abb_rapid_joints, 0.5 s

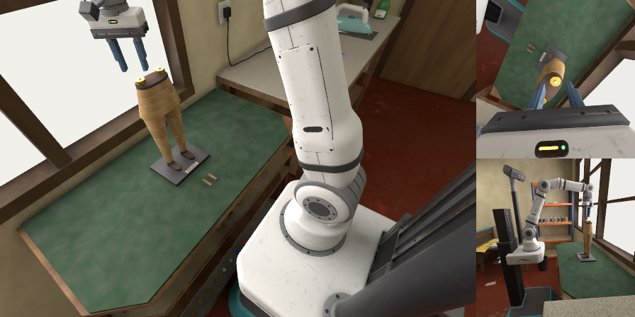R joints -2 18 82 0 80 54, 589 22 1171, 0 0 -100, 78 62 0, 42. Torso joints 481. Base. Camera 48 319 1443, 40 -53 -75, -81 -58 -2
MoveAbsJ [-2.4,17.7,82.1,-0.1,80.0,53.9], vmax, fine, tool0;
g_MoveTo 41.9;
Set_torso [480.8];
Set_base [0.0,0.0,0.0];

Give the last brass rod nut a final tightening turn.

MoveAbsJ [-2.3,18.2,86.2,-0.1,75.4,53.8], vmax, fine, tool0;
